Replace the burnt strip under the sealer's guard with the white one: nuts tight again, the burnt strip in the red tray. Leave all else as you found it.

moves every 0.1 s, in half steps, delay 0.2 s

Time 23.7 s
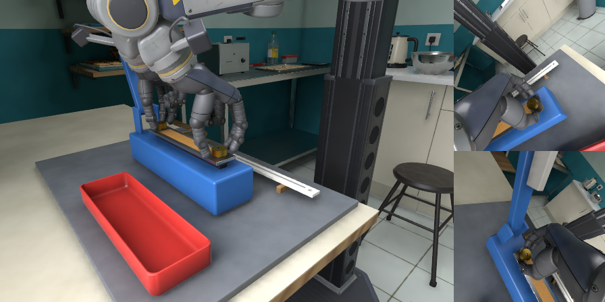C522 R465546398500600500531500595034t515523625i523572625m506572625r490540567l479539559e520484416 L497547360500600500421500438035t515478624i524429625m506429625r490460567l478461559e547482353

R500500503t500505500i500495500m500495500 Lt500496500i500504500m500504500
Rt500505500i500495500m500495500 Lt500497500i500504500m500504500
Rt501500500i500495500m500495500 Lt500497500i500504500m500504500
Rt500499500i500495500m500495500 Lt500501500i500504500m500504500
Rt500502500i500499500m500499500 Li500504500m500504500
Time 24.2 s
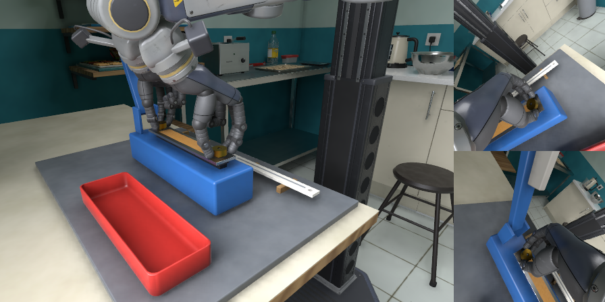C522 R465547398500600500531500595021t515528625i524564626m506564626r490540567l479539559e520484416 L497547360500600500421500438023t515473624i524435625m506435625r490460567l478461559e547483353

Rt501511497i500497499m500496498r500500499 Li500505500m500504500
Rt502520494i499494497m500493496r500500497l500500498 Li500505500m500504500
Rt502524491i498490496m500490495 Lt500495499i500502499m500501499r500500499
R502498504500494500500t502522493r500500497l501500497 L500498503500494500500t501487497i499505497m500504497r500500497l501499498
R502498504500466500500t501515495i499494498m500493497r500500497e525504499 L500498503500466500500t502480495i498509497m500508496e512500490
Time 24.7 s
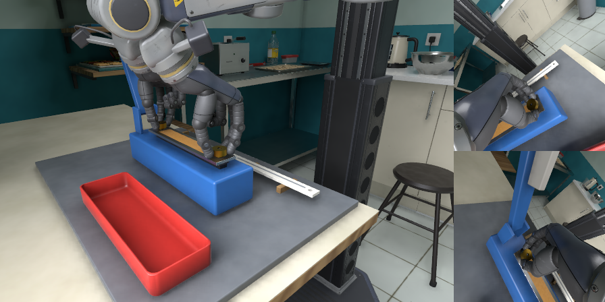C522 R465547398500600500531500595017t515530624i524562625m506563625r490540564l479539558e520484416 L497547360500600501421500438021t515474624i524439626m506439625r490460566l478461559e547483353

R502498504500434500500r500500497l501501497 L501498501500434500500t502480494i498510496m500510496r500500497l501500497
R503498503500420500500r500500497 L503498503499420501500i498512496r500500497l500500498
R503498503501422501500r500500497l500500498 L503498503500422500500m499511496r500500497l500500498
R502498504501452501500t500516495i499493498m499492497r500500497l500500498 L501498501500452500500r500500497l500500498
R500498503500484500500t499518495i499491498m499491497e511502502 L500498503500484500500i498509497r500500497l500499498
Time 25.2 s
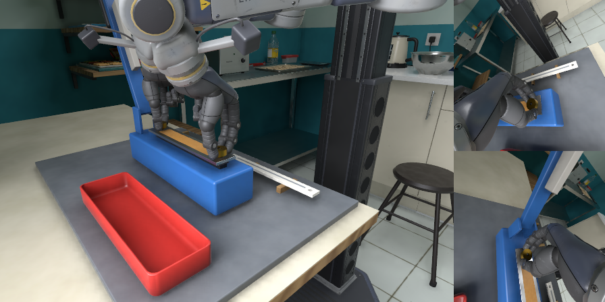C522 R465547398500600500476500597017t516530624i524562625m507563625r491540560l479540554e535491418 L497547360500600500465500406017t514471624i524440625m507438625r490460562l479460556e558487346

R499498504t499521493i498490497m499490496r499501498l500501498 Lt503484496i498508498m500510496l500499498
R502498504500500500500t499519494i498492497m500492496 L500498503500500500500t503487497i499506498m500508497r500499497l500499498
R502498504t499516495i499494498m500493497 Li499507498l500499498
R502498504500494500500r500501499l500501499 L501498501500494500500l500499498e500494497
R502498504500468500500t500519494i499492498m500492497 L501498501500466500500r499499499e528506488
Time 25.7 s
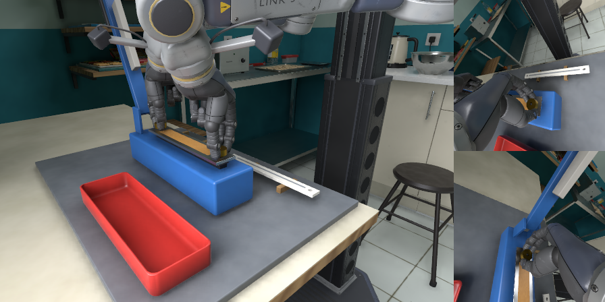C522 R465547398500600500469499595017t516530624i524562625m506563625r490541557l479541551e538491419 L497547360500600501472501404018t515472624i524439625m507438625r491459557l478459552e560488345

R502498504500436500500t500521493i498491497m500491496r500502499 L503498503497434500500t502486496i498508497
R502498504500410500500t500519494i499492498m500492497e573540542 L503500503497410500500t502484495i498509497m499510496r499499499e589536479
R502498504500396500500t499516495i499494498 L501500501500396500500t502482494i498510496m499511495r500499499
R502500504500392500500t499519494i499492497 L501498501500392500500t503481494e603538495
R502500504500394500500t500521493i498490497m499490496 L501498501500392500500
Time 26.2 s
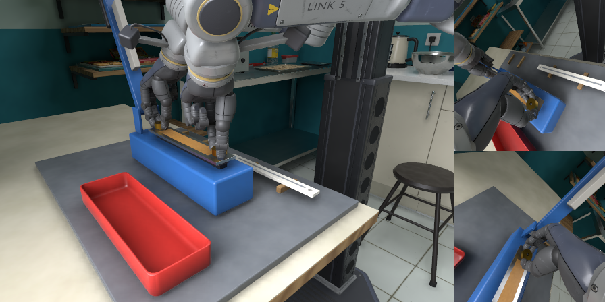C522 R465547398500600500419500558017t516530624i524562625m506563625r490543556l478541551e553500427 L497547360500600500535500406017t515471624i524440625m506438625r490458556l478458551e579495341

R502500504500398500500e520552555 L501500501500398500500
R502500504500402500500 L501500501500402500500e560544526
R499498504499404501500t499521493e481548537 L503500503500404500500
R499498504497406500500 L503498503500404500500
R499498504499406499500 L503498503499404499500
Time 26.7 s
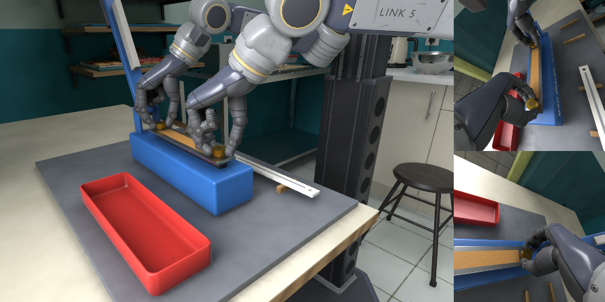C522 R465547398500600501405500467017t516531624i524562625m506563625r490543556l478541551e558512440 L497547360500600501596500473017t515471624i524439625m506438625r490457556l478458551e598505345

R499500504500402500500 L503498503499400499500
R499500504499398499500e419524493 L501498501499398499500
R500498503499406499500 L501498501497406500500
R500498503499422499500 L503498503497422500500
R500498503499456499500 L503498503499454499500
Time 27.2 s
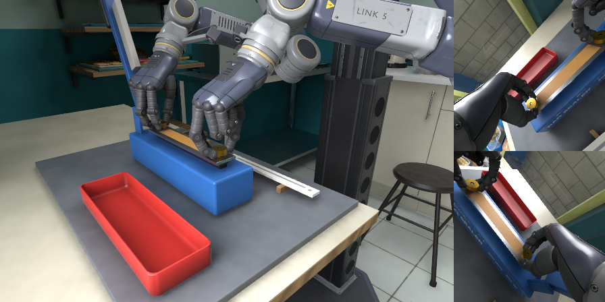C522 R465547398499600501467501406017t515531624i524562625m506563625r490543556l478541551e541520442 L497547360500600501581500559017t516471624i524439625m506438625r490457556l478458551e592516355

R500498503499486499500 Lt502488497i498508498m500509497
R500498503499498499500 Li498507498
Lr500499500
R500498503499502499500t499515496i499493498m500493497 L502498504500502500500t501490497i499506498m499507497
R500498503499510499500t500504499i500498499m500498499 L502498504500510500500t500497499i500502499m500502499r500500499
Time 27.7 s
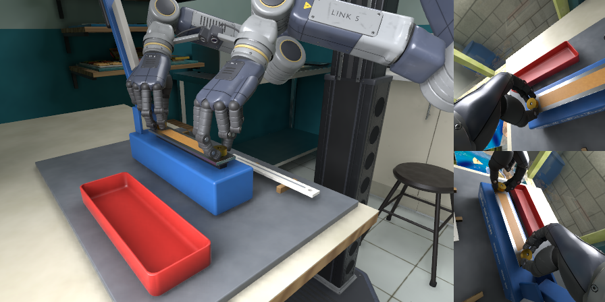C522 R465547399499600500486500401017t515531624i524562625m506563625r490543556l478541551e535520441 L497547360500600500567500574018t516471624i524438625m507438625r490457556l478458551e587518357

R500498503500524500500t500499500i500501500m500501500e521496501 L502498504500526500500t500501500i500499500m500499500r500501500
R500500503500560500500t500498500i500502500m500502500 L502498504500560500500t500502500i500498500m500497500
R501500501500594500500t500497500i499503500m500503500e577492515 L502500504500592500500t499503500i500497500m500496500e557468463
R503500503500602500500t500496500i499505500m500505500 L503500503500602500500t499504500i500495500m500495500
R501498501500598500500t500496500i499505500r500498503l501498502 L504498501500600500500t499502500i500495500m500495500r500501502l500501501
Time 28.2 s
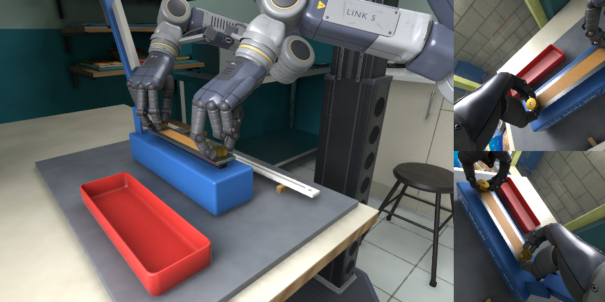C522 R465547399500600500446500416023t515528625i524565626m506565625r490543556l478541551e546520443 L497547361501600500592499540024t516474624i524436625m506435626r490458556l478458551e595514353

R500498500500594500500i500503500r500498506l500498505 L500498500501596501500r500502506l501502505
R500500500500592500500r500499504l500499504 L497500500501592501500m500499500r500501505l500501504
R501502501501594499500m501500500r500500502l500499503 L497498500501594501500l500501503
R501500501501598499500r500500502l500501503 L499498501501598501500r500500502l501502503
R501498501501600501500l500500503 L499498504501600501500r500500502
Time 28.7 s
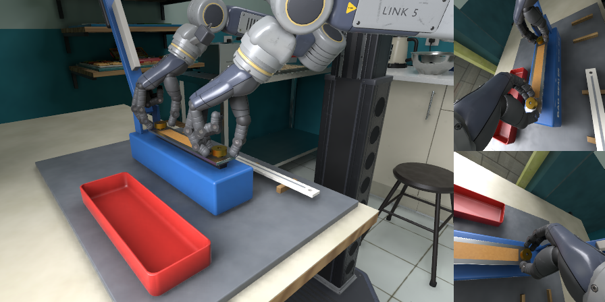C522 R465547399501600500401501490030t515524625i524569626m506569625r490541561l478539555e559510438 L497547360501600500588499453030t515476624i524431625m506431625r490459561l478460555e595502343

R499498501501606501500r500500502e460450440 L500498506501606501500r500500502l501501502
R499498504500610500500r500500502l500500502 L499498504500610500500r500500502
R497496503500610500500r500500502l501500501 L499498504499610501500r500500502l500499501e387450509
R497498506500612500500r500500502l501500501 L499498504499610501500r500500502
R499498504500612500500 L500498503500610500500l500499501
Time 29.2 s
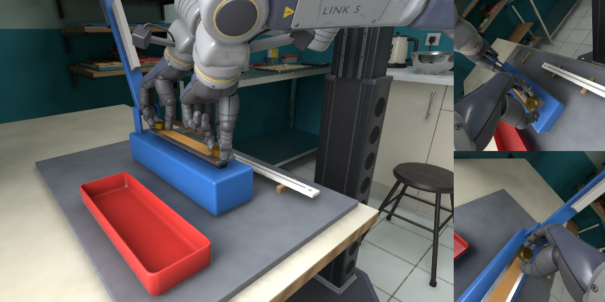C522 R465547398500600500437500578030t515524625i524569626m507569625r490541564l478540559e547497423 L497547360500600500508500400030t515476624i524431625m506431626r490460565l479462558e570492342

R500500506500608500500e387446465 L502498504500608500500
R502498504499600499500 L503498503500600500500l500500501
R502496504499582499500 L503498503497582500500e439472536
R502498504500546500500 L503498503497546500500
hold
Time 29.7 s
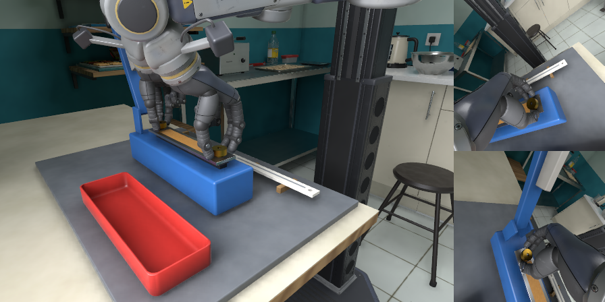C522 R464547399500600501526499597030t515524625i524569626m507569625r490541565l479539559e521484416 L497547360500600501424500435030t515476624i524431625m506431626r490460566l479461560e548483352

hold
hold
L501500501500500500500
hold
L502498504
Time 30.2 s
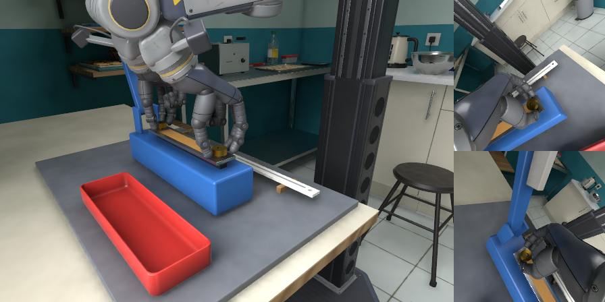C522 R465547398500600501532499595030t515524625i524569626m507569625r490541565l479539559e519484416 L497547360500600500420500440030t515476624i524431625m506431626r490460566l479461560e547482353

R500500503
hold
hold
Rt500503500i500498500m500498500 Lt500499500i500502500m500502500
Rt500506500i500494500m500495500 Lt500496500i500505500m500505500
Rt500506500m500495500 Li500505500m500506500
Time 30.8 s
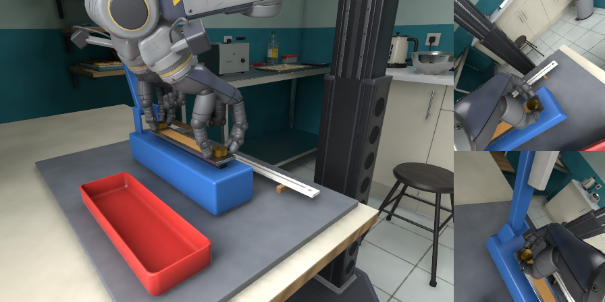C522 R465547398500600501532499595029t515525625i524569626m507569625r490541565l479539559e519484416 L497547360500600500420500440030t515476624i524431625m506431626r490460566l479461560e547482353

Rt500505500i500494500m500495500 Lt500496500i499506500m500506500
Rt500500499i500494500m500499500 Lt500499500i499506500m500506500
Rt500502499i500498499m500498499 Lt500501500i500506500m500506500
Rt501510498i499497499m499495498l500500499 Lt500495499i500502499m500502499
Rt501515496i499495498m499493497r500500497l500500497 Lt501487497i499504498m500504497r500500497l500500498
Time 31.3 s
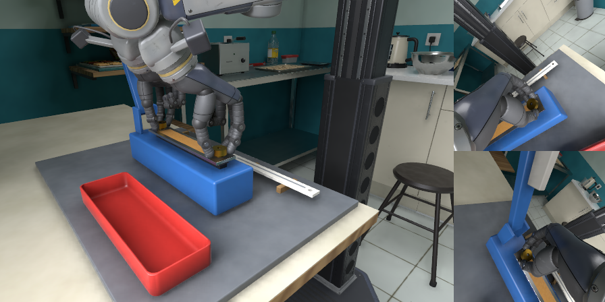C522 R465547399500600501532499595020t515528624i524562626m507564626r490541565l479539559e519484416 L497547360500600500420500440021t515474624i524438626m506439626r490460566l479461560e547482353

L500500500500498500500t501481495i498507497m499507496l501500497
R502498504499468499500i499494498r500500497l501500497 L501498501500466500500r500500497
R502498504499422499500r500500497l501501498e572528505 L503498503500424500500i499510497m499509496r500500497l501499497
R503498503499396501500t501513496l501501498 L503498503500398500500
R503498503501390501500t501514496i499494498m500493498r500500497l500500498e604550529 L503498503500390500500r500500497l500500498e592536458
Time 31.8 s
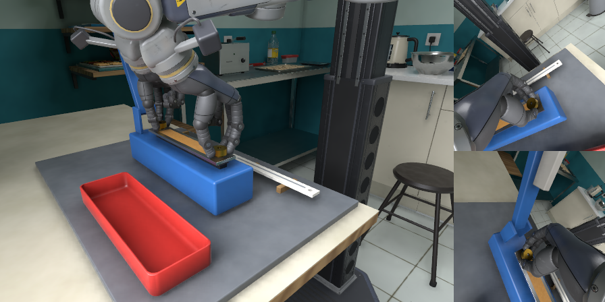C522 R464547398501600500505500600017t515530624i524561625m506563625r490540562l479540555e527487416 L497547360500600500440500420017t515470624i524438626m506439625r491460562l479461556e552484350

R503498503501390501500t500516496i499493498l500500498 L503498503500390500500t503484495r499500497l500500498
R502498504500390500500t500517495i499492498m500492497r500501497l500500498e589550551 L503500503500390500500e610542474
R502498504500390500500t499517495l500501498 L503500503500388500500i498509497r500499497l500499498
R502500504500390500500i498492497 L503498503500388500500e605540497
R502500504500394500500r499501499l500501499 L501498501499394501500
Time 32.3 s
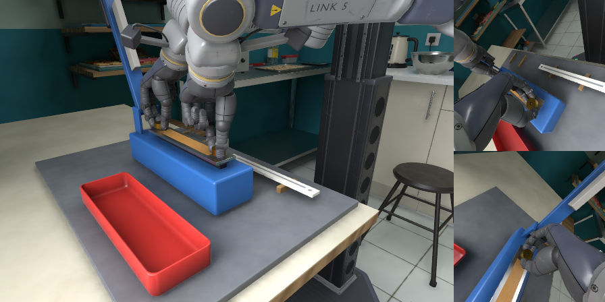C522 R465547398501600500417501555017t516531624i524562626m506563625r490541558l479541552e553501428 L497547360500600500539500408017t514470624i524438625m505439625r490460558l479460553e580495341

R502500504500400500500 L503500503497400500500r499499499l500499499
R500498506500402500500e508528529 L503500503499404499500e553546528
R500498506499404499500t498517495r500501499 L503500503500404500500
R499498504499404499500 L503500503499404499500i498510497r500498499
R499498504499402499500 L502498504499402499500
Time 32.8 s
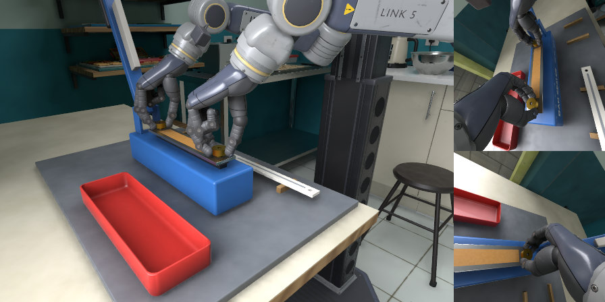C522 R465547398501600501407501464017t516531624i524562625m506563625r490542557l478542551e559510438 L497547360500600501598500478017t515470624i524438626m505439625r490458556l478459551e598507346

R499498504499400499500 L502498504497400500500
R500498503499396499500e412522491 L502498504497396500500
R500498503497398497500 L500498503499396499500
R499498504496432499500 L500498503499432499500
R499498504496474499500 L502498504497474497500
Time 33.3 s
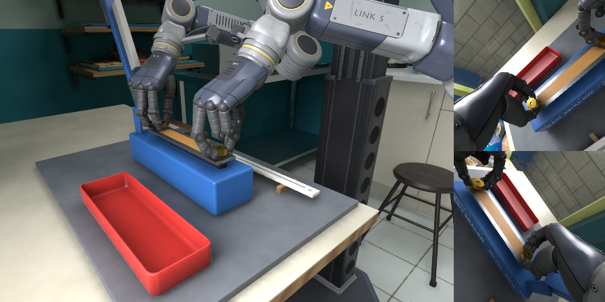C522 R465547398499600502474502403017t516531625i523562625m506563625r490543556l478542551e540518439 L497547360499600502575499566017t515470624i524438626m505439625r490457556l478459551e590518357

Rt497517494 L503498503
R499498501500500497500
hold
hold
R500496503499510499500t498513496i499493498m500493497 L502498504500508500500t503487497i498508498m500506498
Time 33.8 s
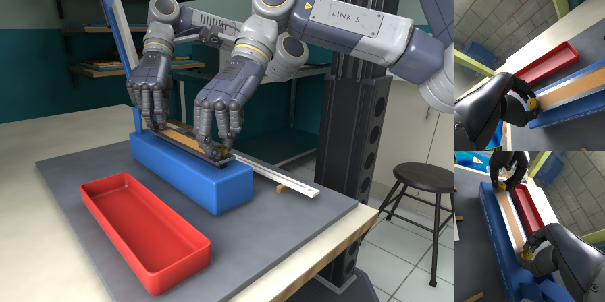C522 R465547399499600501487501401017t515531624i524562625m506563625r490543556l478542551e536518439 L497547360500600501567499574017t515471624i524438626m505439625r490457556l478459551e587519358

R500496503499524499500t499505499i500497499m500497499e518496498 L502498504500522500500t501495499i499503499m500502499
R499498501499558499500t500499500i500501500m500501500 L502498504500556500500t500501500i500499500m500499500e540484478
R499498501499592499500t501498500i500502500m500502500 L502500504500592500500t499502500i501498500m500498500
R500498503500604500500t501498500i499503500m500503500e582478506 L503500503500604500500t499503500i500497500m500497500
R502500504500602500500t501497500i499504500m500504500 L503500503500602500500t499504500i500497500m500496500
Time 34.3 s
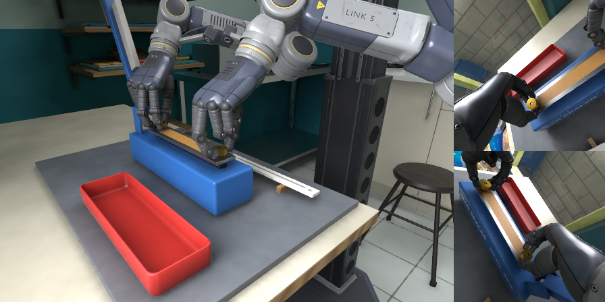C522 R465547398500600501448501415021t515528625i524564625m506565625r490543556l478542551e547518441 L497547360501600500591499541021t516472624i524435626m505437625r490457556l478459551e595515354

R501502501500600500500t500495500i500505500m500504500r500498503l500499503 L500498503501598501500t500503500i500495499m500494500r500501502l500501503
R500502500500598500500t500497500r500498506 L499498501501596501500i500497499m501495499r500502506
R500500500500596500500i500501500r500498506l501497504 L499498501501596501500m501497500r500501504l501503504
R501500501501596499500r500500502l501499504 L499498504501598501500m501500500r500502506l501501504
R501500501501598499500r500500502l500499504 L500498506501600501500r500501505l501501504
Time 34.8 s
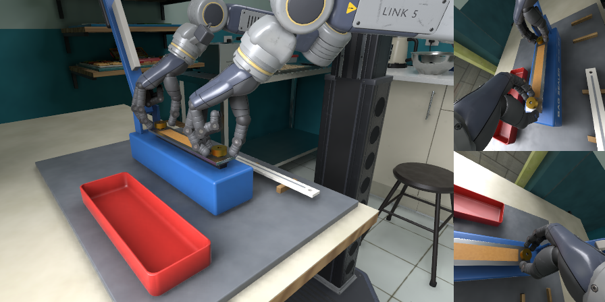C522 R465547399500600500400500491030t515524625i524569625m506570625r490540561l478540555e560507436 L497547360501600500588499452031t515476624i524431625m506430625r490458560l478460555e595503343

R500500503500604500500m501500500r500500502 L500498506500604500500r500502503l500499503e411460490
R497500506501610501500r500499503l500500502 L499498504500608500500r500500502l500500502
R497498503501610501500r500500502 L499496504501610501500
R499498504500610500500r500500502e402444444 L499498504501610501500e386452522
R500498506500612500500 L499498504499610501500
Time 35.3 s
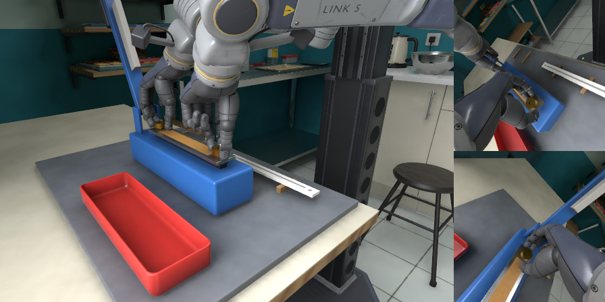C522 R465547398500600501437500578030t515524625i524569625m507569625r490540565l478539559e547496423 L497547360500600500508500400030t515476624i524431625m506431625r490460565l478461559e570493343

R500498506500610500500 L502498504499608501500
R500498506497598500500 L503498506500598500500
R502498504497578500500e415464491 L503498503499578499500e442472536
R503498503499544499500 L504498501497544500500
hold
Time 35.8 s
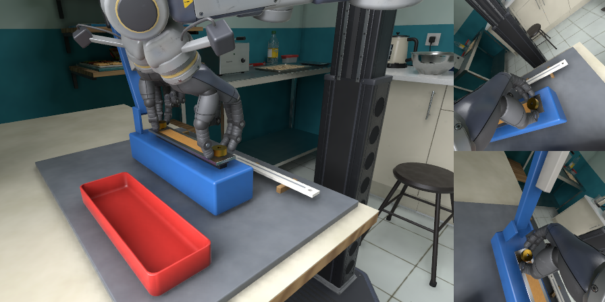C522 R464547399499600501525500597030t515524625i524569625m507569625r490540566l478539559e521484416 L497547360500600501425501433030t515476624i524431625m506431625r490460566l478461559e548483352

L504500501
R504500501
hold
Rt500503500i500498500m500498500 Lt500499500m500502500
Rt500506500i500495500m500495500 Lt500496500i500504500m500505500
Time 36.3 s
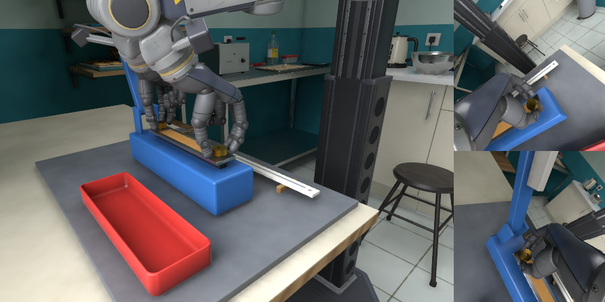C522 R465546398500600500531500595030t515524625i524569625m507569625r490540566l478539559e520483416 L497547360500600500421500438030t515476624i524431625m506431625r490460566l478461559e547482353

Rt500506500m500495500
Rt500506500i500495500m500495500 Lt500496500i500504500m500505500
Rt500500499i500495500m500494500 Lt500496500i500504500m500505500
Ri500495500m500499500 Lt500501500i500504500m500505500
Rt500508498i500498499m499497498 Li500504500m500500499
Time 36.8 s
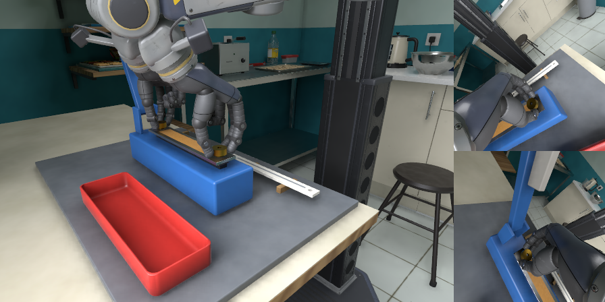C522 R465546399500600500531500595020t515528625i524563626m507564626r490540566l478539559e520483416 L497547360500600500421500438021t515472624i524436625m507437626r490460566l478461559e547482353

Rt501516496i499497498m499495497r500500498l501500498 Lt500498500i500499500m500502499
Rt501518495i499496498m499494497r500500497 Lt501490498i499502499m500504498r500500499l500500499
Rt501515496r500500497l501501497 Lt501486497i499505499m499507498r500500497l501500497
Rr500500497 L503498503500498500500i499506499
R502498504500468500500i499494499r500500497l500500498 L503500503500468500500i499506498m499508497r500500497l501499497
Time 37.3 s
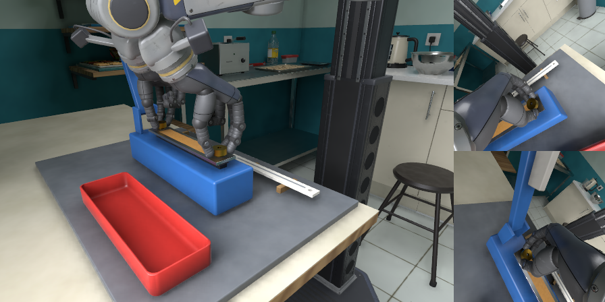C522 R465547398500600500531500595018t515530624i524562625m506564625r490540563l479539557e520483416 L497547360500600500421500438019t515471624i524437625m506438625r490460564l479461558e547482353

R502500504500424500500i499494498r500500497l500500498 L503500503500424500500r500500497
R503500503500398500500t500515496m500493498r500500497l500500498e598540515 L503500503500398500500l500500498e571530460
R503500503500392500500t500517495i499494498r500501497l500501498 L503500503500392500500t501486496i499506498m500508497r500500497l500500498
R503500503500390500500t500518495i499493498m500492497l500501498e600550539 L501500501500390500500t502484495i499507498l500499498
R502500504500388500500t499517495i499492498r500501498l500501498 L501500501500388500500t502483495m500509497r500499497l500499498
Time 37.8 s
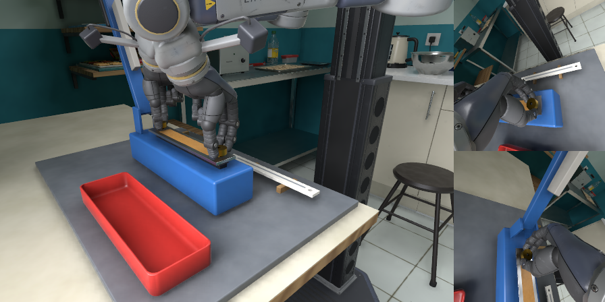C522 R465547398501600500464500593017t517531624i524562625m506563625r490540559l479540553e539491419 L497547360500600500477500403018t514471624i523438625m506439625r490460560l479460554e562488345

R502500504500388500500e581546554 L501500501500388500500l500499498e611544487
R502500504500390500500r499501499l500501499 L503500503501388501500m500509496
R500502506500396500500e541546555 L503500503500394500500r500499499l500499499e595534507
R500502506500400500500e516554553 L502500504500400500500e573544522
R499500504499402501500t498517495r500502499 L502500504500402500500e555552532
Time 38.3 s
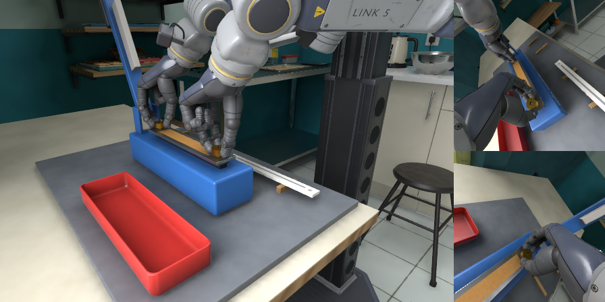C522 R465547398501600501402501517017t517531624i524562625m506563625r490541557l478542551e559504433 L497547360500600500572500431018t514470624i524438625m506438625r490459557l478459552e590500342

R499500504499404501500 L502500504500404500500t503484495m499510496r499499499
R499500504499404499500 L502500504499404499500
R499500504499402499500 L502500504497402500500
R499500504499400499500 L500500503497400500500
R500500503499396499500 L500500503499396499500
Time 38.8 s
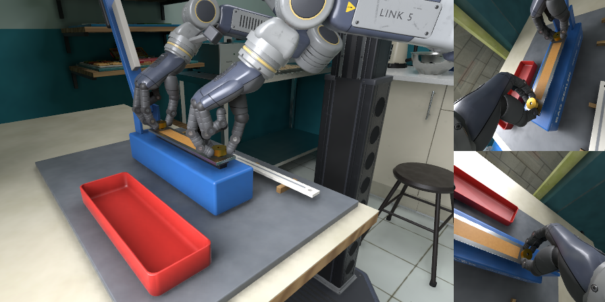C522 R465546398500600502426501432017t516531625i524562625m506564625r490543556l478542551e553516441 L497547360500600501599500515017t514470624i524437625m506438625r490458556l478458551e598513351

R499500501499398499500e407508482 L499500504499398499500
R497500503497434497500 L500498503497432500500
R499500501497474497500 L500498503497474500500
hold
hold
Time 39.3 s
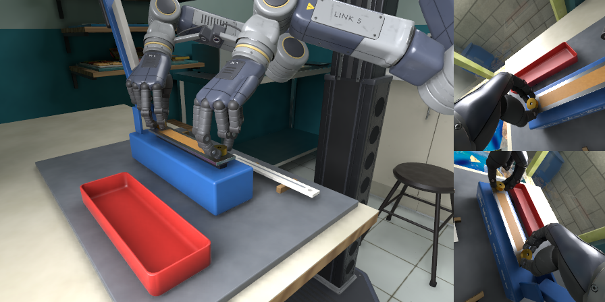C522 R465546399499600501487501401017t516531625i524562625m506563625r490543556l478542551e536519439 L497547360499600500567500574018t514471624i524438625m506439625r490458556l478458551e588520359

L502500504500500500500
hold
R500500503499506499500t499510497i499496498m500495498 L500498503500504500500t501491498i499504499m500505498
R500500503499512499500t500501500i500499500m500499500 L500498503499510499500t500499500i500501500m500501500
R499500501500534500500t500499500i500501500m500501500 L500500503500534500500t500501500i500499500m500499500
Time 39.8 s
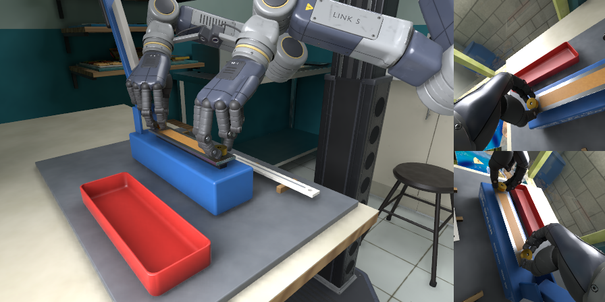C522 R465546399499600501485501401017t516531625i524562625m506564625r490543556l478542551e536519439 L497547360499600500568500574018t514471624i523438625m506439625r490458556l478458551e588520359

R499500501500572500500t500498500i500503500m500503500e563496512 L500500503501572499500t500502500i500497500m500497500e549478472
R500500503500598500500t500497500i500504500m500504500 L502500504500598500500t500503500i500496500m500496500
R503500503500604500500t500495500i499505500m500505500r500499502l500499501 L504498501500604500500t500504500i500496500m500496500
R503498503500602500500t500495499m500503500r500497503l501498503e570460489 L503498500500600500500t500502500
R501498501500598500500t500498499r500497504l501498506 L500500500501598501500m500497500r500500501l500500501
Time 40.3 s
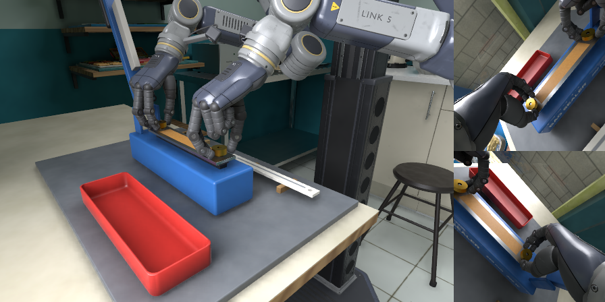C522 R465547399500600501427501432026t515526625i524567625m506568625r490543556l478542551e552517442 L497547361501600500599499515026t514475624i524433625m505434626r490458556l478458551e598513351

R500500500501596501500r500499506 L500500500501596501500i500499500r500500503l501502503
R499502501501598501500m501500500l500500503 L497498500501598501500m501498500r500501503l500501503
R500500500501600501500r500499503l500500502 L497496503500600500500r500502506l501502505
R500498503500604500500r500500502l500500502 L499496504500604503500l500500503
R499496504500610500500r500500502 L500498506501608501500r500501505l500500503e404456492
